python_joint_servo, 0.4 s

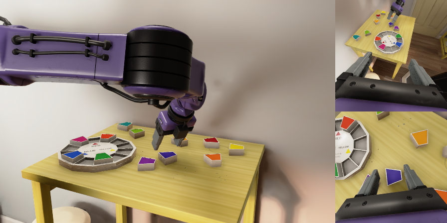R joints 86 95 76 99 100 53 -62, 486 -469 59, 44 35 -82, 62 -79 0, 62. L joints 111 58 71 119 127 45 -68, 448 36 250, 4 -83 -56, -100 1 -10, 94. Torso joints 708. Camera -326 -632 382, 95 19 -27, 20 -98 0
right.servo_j([1.503, 1.650, 1.322, 1.722, 1.744, 0.924, -1.078])
right.gripper.move(0.062)
left.servo_j([1.937, 1.010, 1.240, 2.071, 2.218, 0.778, -1.190])
left.gripper.move(0.094)
torso.move(0.708)

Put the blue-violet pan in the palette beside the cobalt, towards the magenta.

right.servo_j([1.496, 1.650, 1.308, 1.718, 1.742, 0.889, -1.043])
